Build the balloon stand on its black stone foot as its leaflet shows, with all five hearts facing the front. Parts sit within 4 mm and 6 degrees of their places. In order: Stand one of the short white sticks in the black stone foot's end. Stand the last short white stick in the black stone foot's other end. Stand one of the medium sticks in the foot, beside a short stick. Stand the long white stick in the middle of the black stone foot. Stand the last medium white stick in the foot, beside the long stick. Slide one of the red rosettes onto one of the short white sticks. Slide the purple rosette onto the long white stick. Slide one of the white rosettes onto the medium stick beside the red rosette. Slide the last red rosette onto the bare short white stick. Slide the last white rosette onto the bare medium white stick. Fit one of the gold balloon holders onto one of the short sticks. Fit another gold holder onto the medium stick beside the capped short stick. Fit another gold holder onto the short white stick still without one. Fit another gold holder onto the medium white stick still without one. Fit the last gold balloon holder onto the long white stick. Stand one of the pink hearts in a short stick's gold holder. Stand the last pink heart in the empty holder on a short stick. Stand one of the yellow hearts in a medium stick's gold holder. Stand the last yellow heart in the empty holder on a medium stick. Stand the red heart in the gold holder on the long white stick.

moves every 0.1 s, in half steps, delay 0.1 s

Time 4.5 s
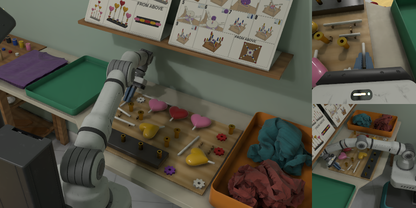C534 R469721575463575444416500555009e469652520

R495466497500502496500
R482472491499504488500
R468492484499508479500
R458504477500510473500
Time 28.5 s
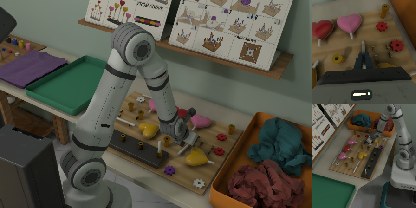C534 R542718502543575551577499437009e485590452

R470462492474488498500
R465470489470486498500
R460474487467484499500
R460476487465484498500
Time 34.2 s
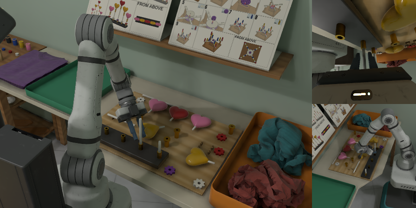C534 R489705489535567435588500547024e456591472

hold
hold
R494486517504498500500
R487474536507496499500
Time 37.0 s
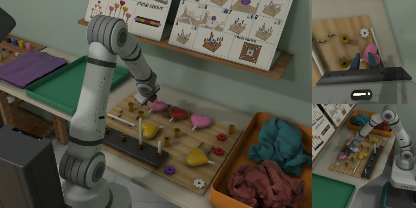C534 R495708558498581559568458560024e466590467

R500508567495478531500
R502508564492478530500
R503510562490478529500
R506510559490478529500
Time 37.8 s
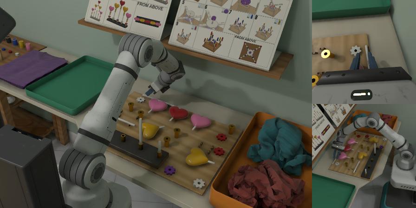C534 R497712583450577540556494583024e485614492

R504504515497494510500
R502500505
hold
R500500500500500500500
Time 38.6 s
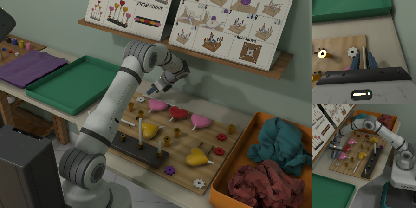C534 R498713586444574536553499585024e489621497

R500530500
R500528500
R500520500
R500512500
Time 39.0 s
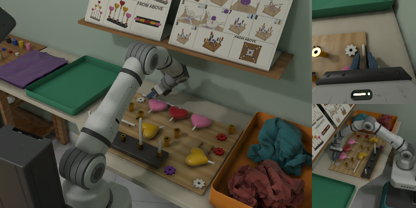C534 R497720586444574536553499585024e490624498

R500506500
hold
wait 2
R500500500500500500476
hold
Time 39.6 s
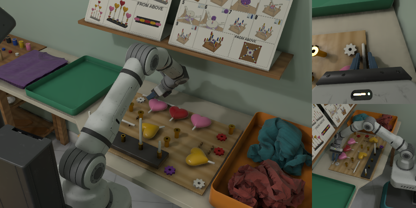C534 R497721586444574536553499585024e490625499

hold
hold
hold
hold
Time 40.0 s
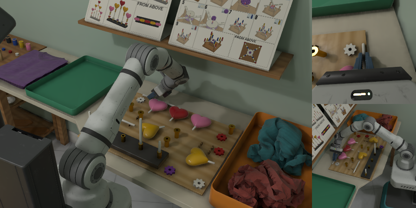C534 R498721586444574536553499585009e490625499

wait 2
R501478498504500497500
R501458494505502494500
R497452483509506487500
R494458468510510480500
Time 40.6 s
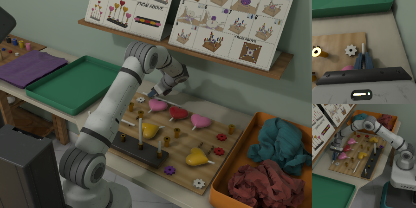C534 R498717585445575538553496585009e489622497

R484462447503510472500
R475466429494512468500
R473472424484510470500
R475476425476510472500
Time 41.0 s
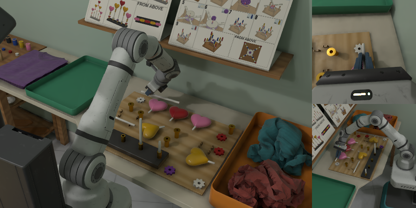C534 R494709575463582543558484580009e479605485

R478478428473508473500
R477480430471506474500
R479482431470506476500
R480484432470508476500
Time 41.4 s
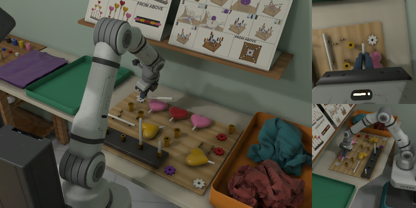C534 R489704560483594530560486579009e468594474

R480484432470508476500
R482484433470506476500
R482486433470506476500
R482486433470508476500
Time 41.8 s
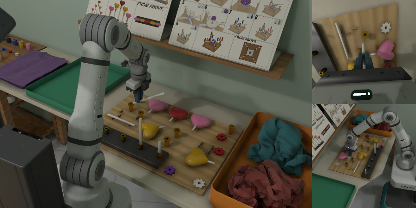C534 R485700545501600510562492578009e460589467

R480486432471508474500
R482488433471506474500
R480488432471506474500
R479488434471508474500
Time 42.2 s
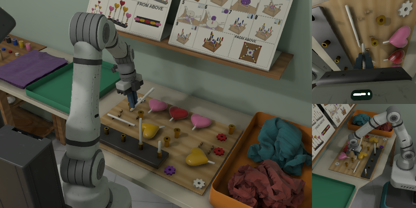C534 R481698531519598489565496576009e454587463

R479488434471508474500
R479490434472508475500
R479492434472506475500
R481492435472506475500
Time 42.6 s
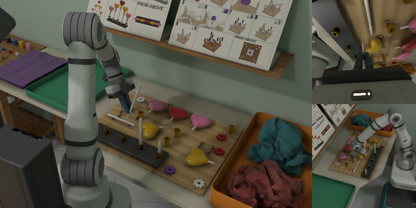C534 R476695517535588468569499573009e449586463

R483494440474506476500
R484500447477506479500
R486510457482506482500
R489518468487504487500
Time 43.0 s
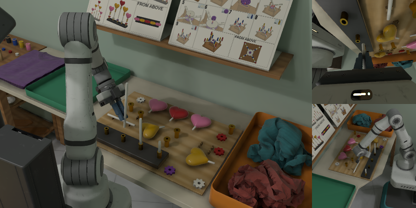C534 R472694504548573452571500570009e446587465

R495512484492502494500
R498504495
hold
hold
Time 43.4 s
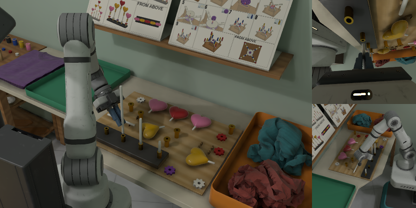C534 R471697500551567446573500569009e444589469

R500502500
R500508500
R500510500502500501500
R500510500
R501510498
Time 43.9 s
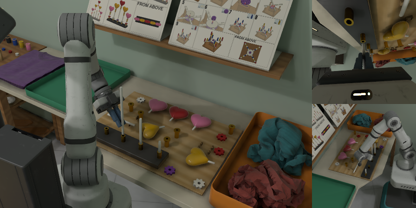C534 R471698500551567446573500569009e444589470

R500512500
R500512500
R500512500
R500512500
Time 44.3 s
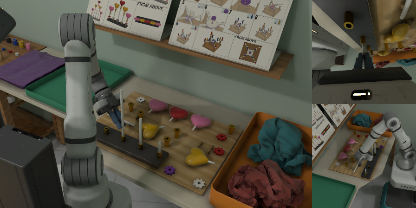C534 R471701500551568446573500569009e444590471

R500510500
R500510500
R500510500
R500512500
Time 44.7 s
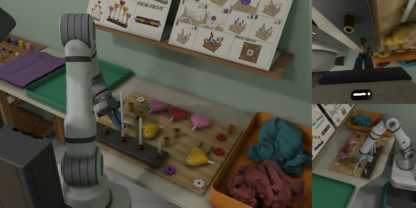C534 R471703500551568446573500569009e444591473

R500512500
R500512500
R500510500
R500510500
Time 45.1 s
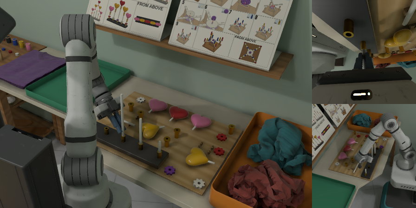C534 R471706500551568446573500569009e444592475

hold
hold
hold
R500500500500500500515
hold
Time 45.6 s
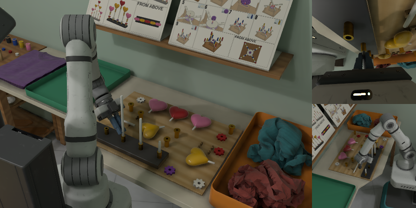C534 R471707500551568446573500569009e444592476

hold
hold
hold
hold
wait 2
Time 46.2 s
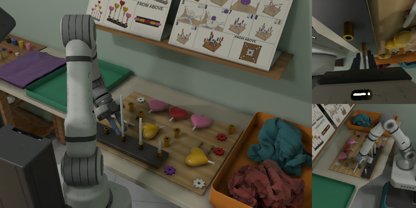C534 R471707500551568446573500569024e444592476

hold
hold
hold
R488486514501500503500
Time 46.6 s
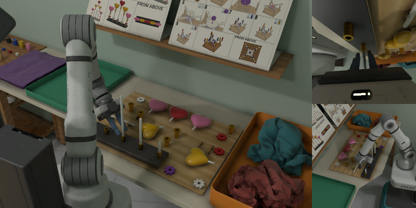C534 R471707500551568446573500569024e444592476

R479474528504498506500
R480478535510498512500
R489490535513496520500
R497498537516496526500
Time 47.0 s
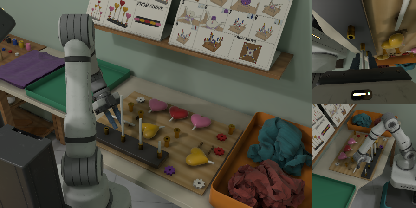C534 R468703505547573450572501570024e443591473

R497502537520494528500
R497504537521494529500
R499504538521494529500
R499506538523494530500
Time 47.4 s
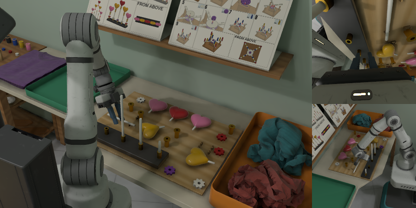C534 R467704513532587463568506573024e447588468

R498506535523494530500
R499506533521494529500
R500508536521494529500
R498508535524494528500
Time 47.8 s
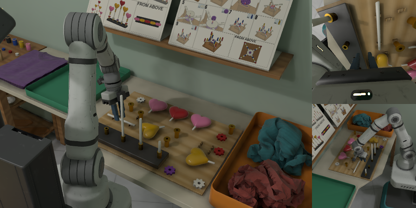C534 R467705521514597479563508577024e450587464

R497506532524494528500
R497508532524494528500
R499510533524494528500
R497510532525496526500
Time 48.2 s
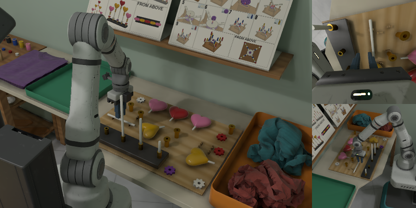C534 R467707528494600497558506581024e454586463

R495508531525496526500
R497510528524494523500
R498514526521494520500
R499520520517496515500
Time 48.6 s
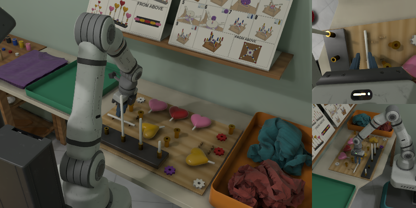C534 R466709535476596514554502584024e458587464

R497524514512498513500
R498518508507500508500
hold
hold
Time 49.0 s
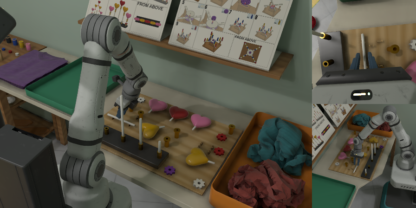C534 R466713537469593520553500585024e462589468

hold
R500512500
R500526500
R500530500
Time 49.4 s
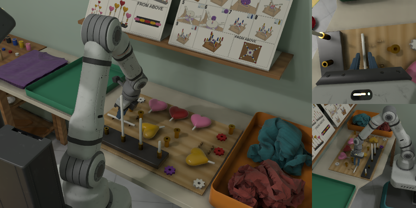C534 R466715537468593521553499585024e462590468

R501526498
R499520497
R500514500
hold
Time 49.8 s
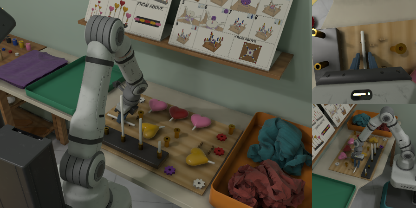C534 R466720537468593520553499585024e464592472

hold
hold
R500500500500500500476
hold
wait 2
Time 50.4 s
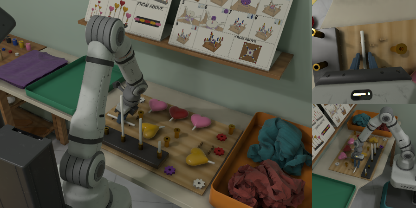C534 R466721537468593520553499585022e464592473

hold
hold
hold
hold
R496478503502498496500
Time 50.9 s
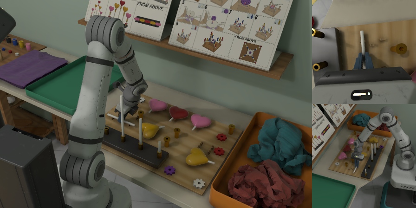C534 R466721537468593520553499585009e464592473

R492458507505498494500
R482462513513496488500
R474480521519494485500
R470492525523492480500
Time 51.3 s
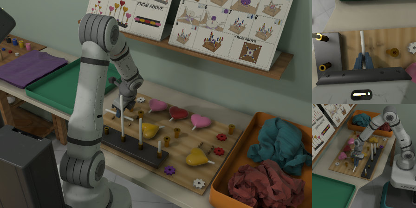C534 R463714539474593526551491586009e460589468

R470494523524490474500
R474496516523490471500
R479496510521490471500
R489496499520490470500
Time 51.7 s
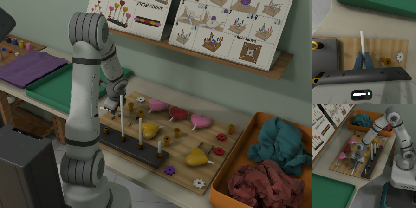C534 R457713544489591540541467585009e454587464

R496496489516490468500
R503496481512490468500
R506494479510492467500
R510492476507492463500
